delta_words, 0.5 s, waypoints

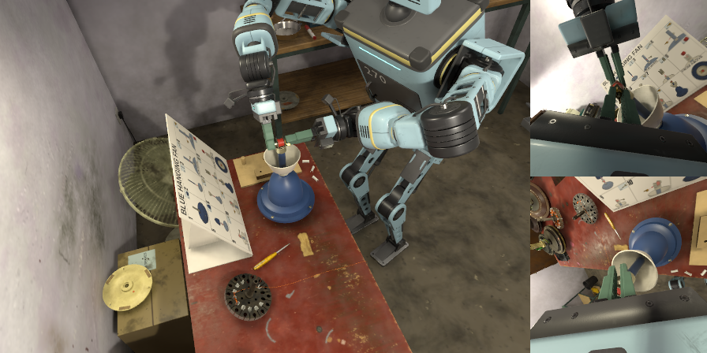R -48 696 752, 11 86 -49, -22 50 84, 8. L 4 696 766, -97 1 -25, -12 86 49, 11. Camera 1733, -7 74 67, 100 9 0

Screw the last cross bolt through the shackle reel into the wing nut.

R right 17 down 1 tipaway 1 ccw 1 tipright 2 open 1 L left 15 down 1 near 7 tipnear 14 tipright 3 close 11
